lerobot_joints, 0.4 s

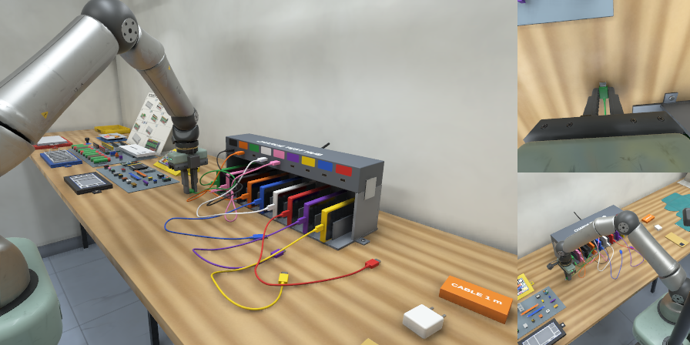R joints -17 43 17 88 -16 49 -51, 560 273 13, 3 0 -100, 100 0 3, 16. Torso joints 486. Base. Camera 89 -596 344, 63 73 -28, 76 -65 1
{"j1.pos": -16.8, "j2.pos": 43.5, "j3.pos": 16.6, "j4.pos": 88.2, "j5.pos": -16.1, "j6.pos": 49.3, "j7.pos": -50.6, "grip.pos": 15, "t1.pos": 485.5, "forward.pos": 0.0, "left.pos": 0.0, "turn_left.pos": 0.0}

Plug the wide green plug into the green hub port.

{"j1.pos": -16.4, "j2.pos": 44.7, "j3.pos": 17.0, "j4.pos": 86.5, "j5.pos": -15.4, "j6.pos": 51.2, "j7.pos": -51.5, "grip.pos": 13, "t1.pos": 485.3, "forward.pos": 0.0, "left.pos": 0.1, "turn_left.pos": 0.0}
